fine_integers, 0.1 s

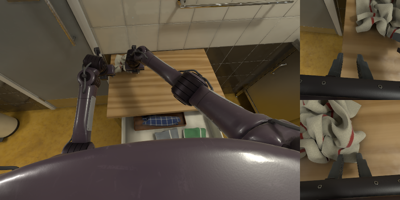R 693 26 145, 40 0 -92, 0 -100 0, 27. L 616 183 210, 44 0 -90, -1 -100 0, 29. Base. Camera 121 -6 784, 47 -5 -88, -11 -99 0
69251,2621,14456,30728,-38,6470,2700,61629,18256,20986,30588,-119,7046,2861,0,0,0

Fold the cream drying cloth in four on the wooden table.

69372,2564,14291,30726,-43,6462,2700,61638,18245,20975,30591,-120,7044,2861,-4,-12,0
